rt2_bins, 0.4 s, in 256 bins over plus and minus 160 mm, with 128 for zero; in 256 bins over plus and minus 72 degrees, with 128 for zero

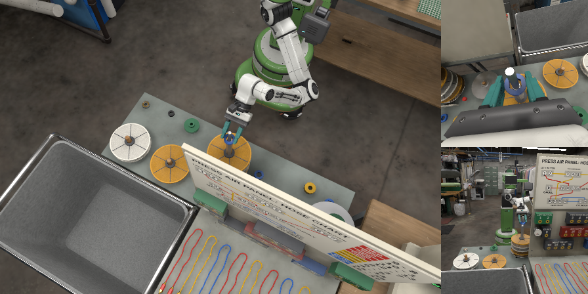R 906 54 341, 79 -1 -61, -2 -100 0, 44. Base. Camera 1382 263 1548, -33 -17 -93, -44 90 -1

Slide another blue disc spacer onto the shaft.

0 128 128 81 128 128 128 163 128 128 128
